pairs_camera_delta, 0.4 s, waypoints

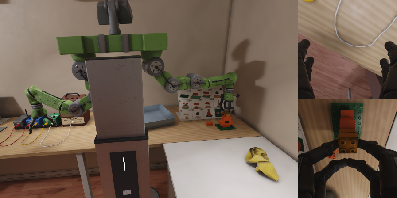R 585 91 1271, -2 95 31, 11 32 -94, 24, tips 19 -19 145, 18 21 146, -18 4 140, -18 -5 140. L -729 199 1142, 4 94 33, 82 -22 53, 126, tips 18 74 147, 18 -74 147, -18 -74 147, -18 74 147. Base. Camera 673, -4 -94 -33

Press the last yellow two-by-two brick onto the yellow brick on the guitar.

R: position x=+0 y=+10 z=+3 rotation rx=-0.2 ry=+0.2 rz=+0.3 grip=-14 thumb thumb_x=-1 thumb_y=+33 thumb_z=-17 index index_x=-1 index_y=-48 index_z=-32 middle middle_x=+0 middle_y=-28 middle_z=-19 ring ring_x=+0 ring_y=+29 ring_z=-19 | L: position x=+1 y=+0 z=+0 | base forward=+0 left=+0 turn_left=+0.0
